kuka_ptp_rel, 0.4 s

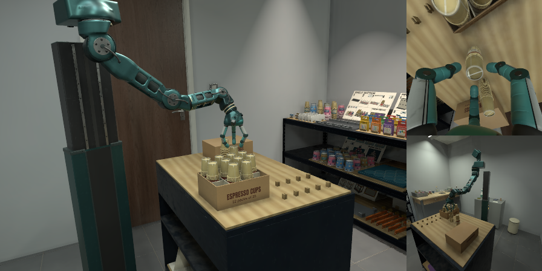R joints -78 45 51 -36 -80 -113, 260 532 186, 0 0 -100, -98 -21 0, 56, tips 0 -37 152, 31 18 152, -31 18 152. Torso joints 826. Base. Camera 1177 -470 534, -73 65 -22, 67 74 -5

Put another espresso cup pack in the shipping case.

PTP_REL {A1 -0.01, A2 0.81, A3 -7.69, A4 -1.02, A5 5.51, A6 4.27}
GRIP(48.4)
SET_thumb({thumb_x 0.0, thumb_y 3.5, thumb_z -0.8})
SET_index({index_x -4.4, index_y -2.5, index_z -0.4})
SET_middle({middle_x 4.9, middle_y -2.9, middle_z -1.2})
